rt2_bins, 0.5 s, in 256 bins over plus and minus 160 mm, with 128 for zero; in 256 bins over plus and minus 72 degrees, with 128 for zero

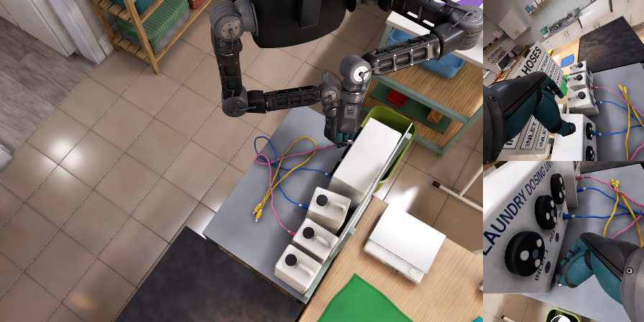R 347 131 57, 32 63 -71, 62 -70 -35, 10, tips 15 29 124, 15 65 126, 6 43 72, -10 40 66. L 463 -2 407, 2 -1 -100, -94 34 -2, 41, tips 15 -8 124, 15 -85 125, 7 -43 74, -10 -40 66. Base. Camera 984 -396 1638, -39 6 -92, 26 96 -5

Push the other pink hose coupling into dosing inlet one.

0 121 113 129 119 116 161 216 129 126 128 128 130 128 128 128 129 128 128 128 128 128 128 128 128 128 146 128 128 128 128 128 128 128 128 128 128 128 128 128 128 128
